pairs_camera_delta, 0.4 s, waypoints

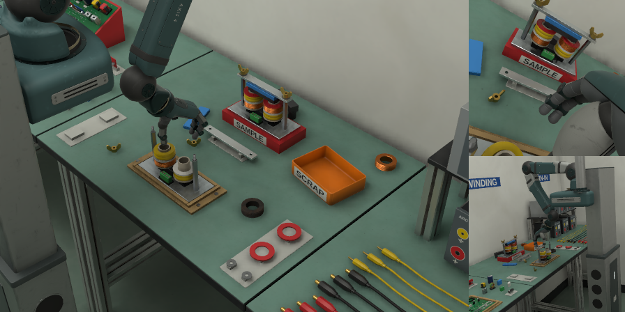R -129 -47 1701, -11 69 71, 88 -26 39, 60, tips 16 9 124, 24 84 125, 7 84 125. Base. Camera 1136, -1 -78 -62

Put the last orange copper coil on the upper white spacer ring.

position x=+151 y=-28 z=-14 rotation rx=-1.9 ry=+8.1 rz=+4.1 grip=-1 thumb thumb_x=+0 thumb_y=+1 thumb_z=+0 index index_x=-1 index_y=+0 index_z=+0 middle middle_x=+0 middle_y=+0 middle_z=+0 | base forward=+0 left=+0 turn_left=+0.0
